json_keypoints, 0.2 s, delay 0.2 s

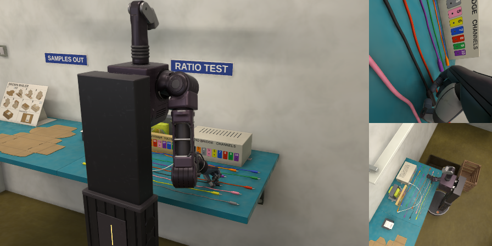R 329 -195 1, 4 -55 -84, 100 6 1, 6, tips 14 27 91, 15 54 92, 6 36 62, -8 34 55, -18 32 50. Base. Camera -935 -717 724, 84 46 -30, 48 -88 0
{"arm": {"points": [324.7, -129.5, 101.7, 316.5, -195.7, 1.1, 342.2, -194.2, 1.3], "thumb": [14.2, 26.6, 90.8], "index": [14.7, 53.8, 92.0], "middle": [5.6, 36.2, 61.9], "ring": [-8.4, 33.9, 55.1], "little": [-18.0, 32.4, 50.0]}, "base": [0.0, 0.0, 0.000]}

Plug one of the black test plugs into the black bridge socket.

{"arm": {"points": [323.5, -130.0, 98.0, 315.1, -196.2, -2.5, 339.7, -194.7, -2.5], "thumb": [14.5, 24.5, 90.5], "index": [15.7, 47.4, 92.0], "middle": [5.2, 36.4, 61.4], "ring": [-8.5, 33.9, 54.9], "little": [-17.7, 32.4, 50.1]}, "base": [-0.1, -0.1, 0.000]}
